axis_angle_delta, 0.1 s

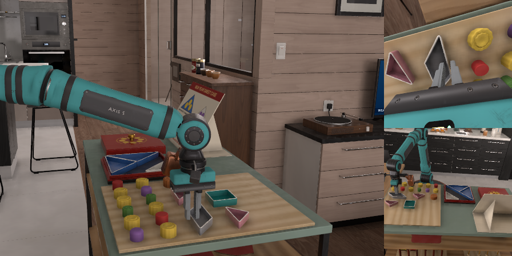R 779 -38 39, 0 0 -100, -98 -19 0, 14. Camera 666 -1063 512, 10 97 -23, 99 -10 1

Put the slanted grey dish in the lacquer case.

position: 0.0 0.0 -0.9; rotation: 0.28 -0.93 0.23 0.1
